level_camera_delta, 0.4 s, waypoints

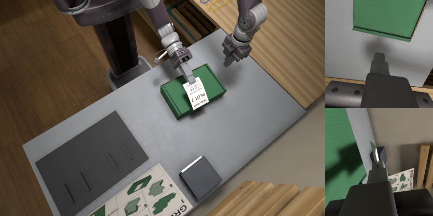R 131 616 341, 48 31 -82, 16 -95 -27, 0. L 293 624 431, 4 100 -5, -49 6 87, 0. Base. Camera 1607, 3 94 34, 100 -3 0

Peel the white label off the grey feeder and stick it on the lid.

R502502546500503500499 L500500500500500500501 B500500500
